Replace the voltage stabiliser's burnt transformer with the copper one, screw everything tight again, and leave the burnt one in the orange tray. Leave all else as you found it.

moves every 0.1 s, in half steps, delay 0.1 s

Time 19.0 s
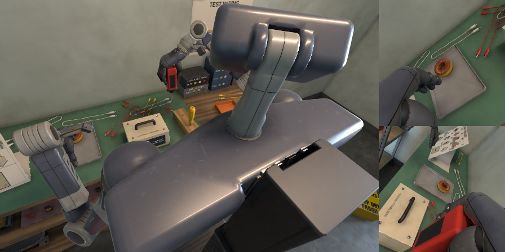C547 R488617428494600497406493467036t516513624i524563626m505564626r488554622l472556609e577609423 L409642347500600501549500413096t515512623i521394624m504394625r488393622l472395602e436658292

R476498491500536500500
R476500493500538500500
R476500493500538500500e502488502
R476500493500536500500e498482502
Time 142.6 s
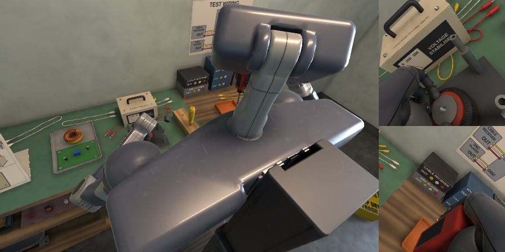C547 R571616437500600500451500587036t515513624i520564627m503564627r487556622l472556609e636616387 L461686404500600500544500410023t517480607i517428608m506456567r491460559l479461554e433654314

L500484498e492488510
Rt500536491r501498500 L500464498
L498446498m500499498r499499499l500499499
L497436496
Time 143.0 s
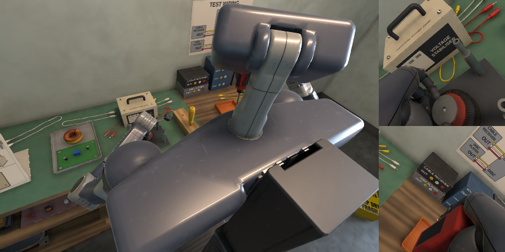C547 R571616438500600500451500587036t516513624i520564627m503563626r486557622l472556609e636616387 L461682404500600500544500410023t516480607i517428608m506456564r491459557l479460552e431652315

Rt504537491r500501500 L488430492
L473428489r500499499l500499500e475466515
L456434484e471466500
L439444480e472472483
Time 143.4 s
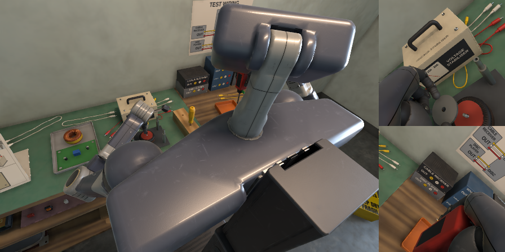C547 R571617437500600500451500587036t516513624i520564627m503563626r487557622l472556609e636616387 L457666403500600500544500410024t516480607i517428608m506455562r490458556l478458551e426645318

L422460475e476482462
L410476469e481492447
L404496468e487500437
L406514470
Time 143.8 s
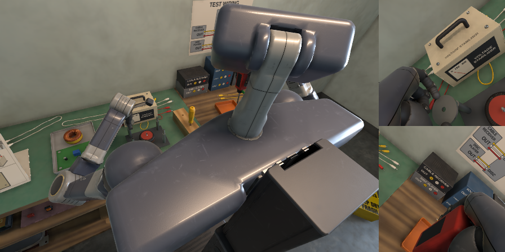C547 R571616437500600500451500587036t516513624i520564627m503563626r487557622l472556609e636616387 L442658399500600500544500410024t516480607i517428608m506455562r490458556l478458551e422642311

L419534473
L434552477
L454570483
L469582490e528530466
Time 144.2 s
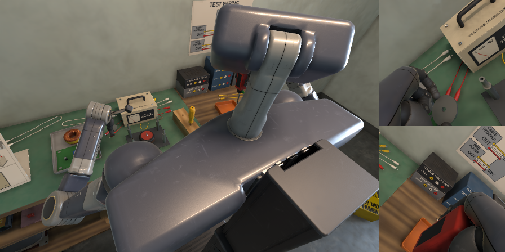C547 R571616437500600500451500587036t516513624i520564627m503563626r487557622l472556609e636616387 L422668393500600500544500410024t516480607i517428608m506455562r490458556l478458551e425648296

L484586493500500502500e529530474
L495584495e533532481
L502574498e530528488
L502562498
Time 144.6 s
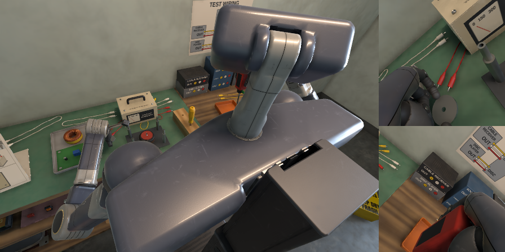C547 R571616437500600500451500587036t516513624i520564627m503563626r487557622l472556609e636616387 L419686392500600500543500410024t516480607i517428608m506455562r490458556l478458551e432655291

L500546498
L500530498
L500518498
L500510498
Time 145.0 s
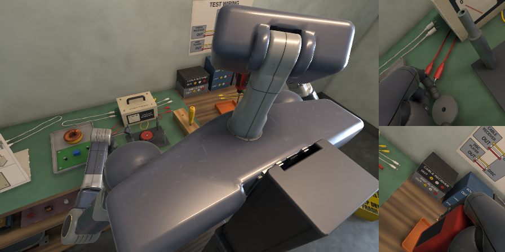C547 R571616437500600500451500587036t516513624i520564627m503563626r487557622l472556609e636616387 L419695392500600500543500410024t516480607i517428608m506455562r490458556l478458551e434657290

hold
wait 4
L502498498
hold
hold
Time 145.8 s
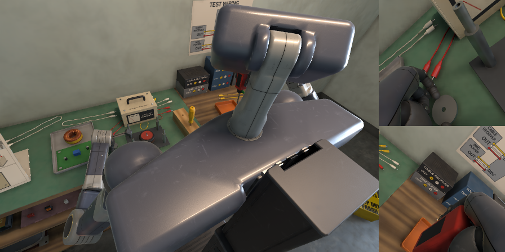C547 R571616437500600500451500587036t516513624i520564627m503563626r487557622l472556609e636616387 L419696392500600500543500410024t516480607i517428608m506455562r490458556l478458551e435658290

hold
Lt500493498i501507498
Lt499500500i500501500
Lt500502500i500498500
Lt499503500i499497500
Lt499504500i499494500m500500501r500500501l500500501
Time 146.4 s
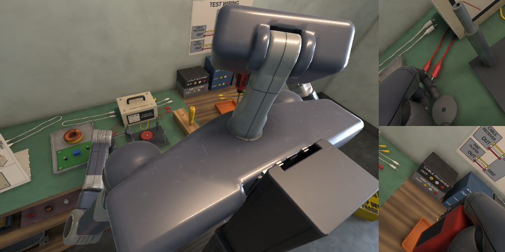C547 R571616437500600500451500587036t516513624i520564627m503563626r487557622l472556609e636616387 L419697392500600500543500410024t516481607i517428608m506455562r490458556l478458551e435658290

Lt500502500m500501506r500500503l501502503
Lm500500507r500501503l501503504
Li500500499m500500506r500502506l500501504
Lm500500506l500500503
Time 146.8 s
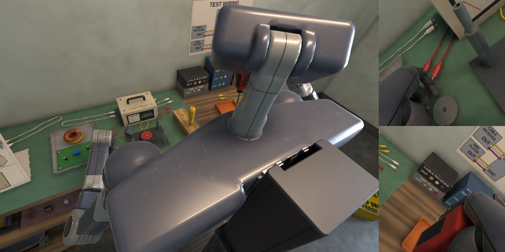C547 R571616437500600500451500587036t516513624i520564627m503563626r487557622l472556609e636616387 L419696392500600500543500410030t516484607i516422608m506456568r490458559l479461554e435658290

Lm500501505r500500504l500500503
Lr500500502
Lr500500502l500500502
Lr500500502
